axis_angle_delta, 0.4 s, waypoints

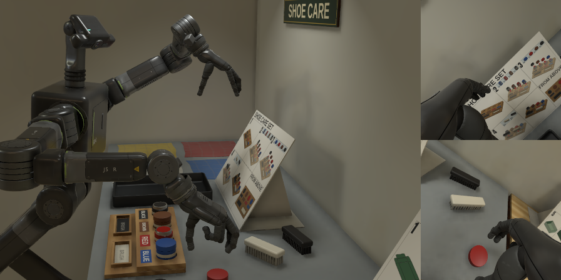R 467 -501 80, -1 1 -100, 100 0 -1, 70, tips 15 4 124, 24 89 125, 6 89 125, -10 40 66, -22 39 60. L 481 12 353, 0 0 -100, -100 0 0, 96, tips 15 12 123, 21 -106 124, 4 -106 125, -13 -107 122, -28 -104 102. Base. Camera 491 -1529 602, -2 97 -25, 100 2 0

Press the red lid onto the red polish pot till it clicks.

right position: 1.8 -0.8 -3.3; rotation: -0.52 -0.85 -0.09 0.2; gripper: 7.0; thumb: -0.1 0.0 0.0; index: 0.0 0.1 0.0; little: 0.0 0.0 0.0
left position: 0.0 0.0 0.0; rotation: -0.08 -1.00 0.02 0.1
base: 0.0 0.0 0.0
